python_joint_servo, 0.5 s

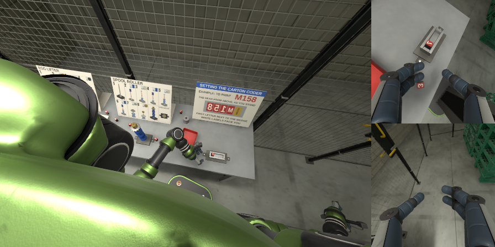R joints 73 -4 91 66 -57 40, 336 -685 154, 40 -71 -58, -90 -42 -11, 35, tips 0 -26 146, 12 25 147, -12 26 147. L joints -5 -21 105 58 -100 37, 316 36 101, 24 -53 -81, -76 -62 18, 34, tips 0 26 145, 12 -25 146, -12 -25 146. Torso joints 816. Base. Head 26 63. Camera 88 26 952, 41 20 -89, 44 -90 0
right.servo_j([1.275, -0.074, 1.592, 1.151, -1.002, 0.703])
right.gripper.move(0.035)
right.move_thumb(0.000, -0.026, 0.146)
right.move_index(0.012, 0.025, 0.147)
right.move_middle(-0.012, 0.026, 0.147)
left.servo_j([-0.089, -0.370, 1.832, 1.007, -1.744, 0.640])
left.gripper.move(0.034)
left.move_thumb(0.000, 0.026, 0.145)
left.move_index(0.012, -0.025, 0.146)
left.move_middle(-0.012, -0.025, 0.146)
torso.move(0.816)
base.move(0.000, 0.000, 0.000)
head.move(0.451, 1.098)

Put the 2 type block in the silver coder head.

left.servo_j([0.290, -0.321, 1.833, 1.024, -1.869, 1.224])
head.move(0.449, 1.098)
